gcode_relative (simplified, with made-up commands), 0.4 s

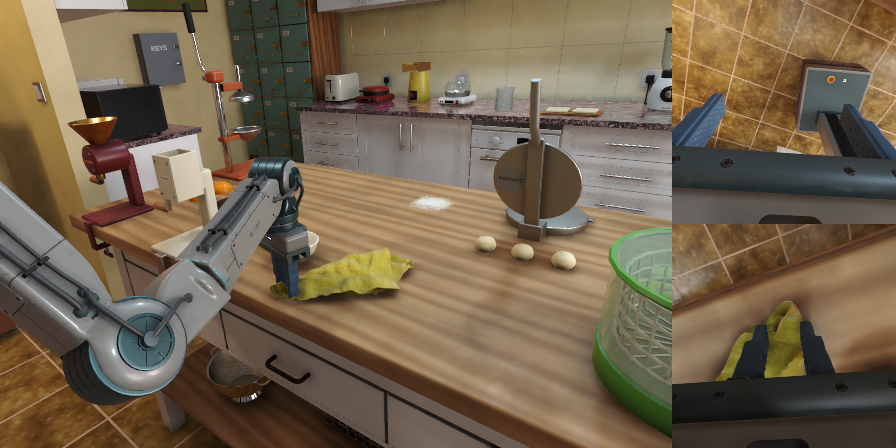R 505 -450 17, 0 0 -100, 50 87 0, 30. L 450 378 336, 0 0 -100, 0 -100 0, 110. Camera -95 -826 427, 84 38 -38, 38 -92 -6

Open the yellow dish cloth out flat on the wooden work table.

T1 G91 G1 X1.4 Y-1.0 Z17.1
